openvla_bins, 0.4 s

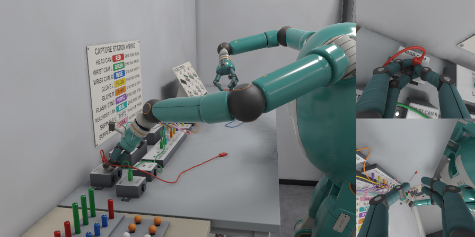R 215 -140 1684, -4 83 -56, 91 -20 -36, 23, tips 0 -21 145, 12 19 147, -12 19 147. L -217 140 1190, -63 69 36, -1 -47 88, 0, tips 0 5 142, 12 -14 146, -12 6 142. Base. Camera 1275, -3 -97 -24

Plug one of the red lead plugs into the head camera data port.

128 128 128 128 128 128 46 128 128 128 128 128 128 128 128 128 128 122 124 131 125 126 0 128 149 141 128 111 137 128 106 138 128 128 128
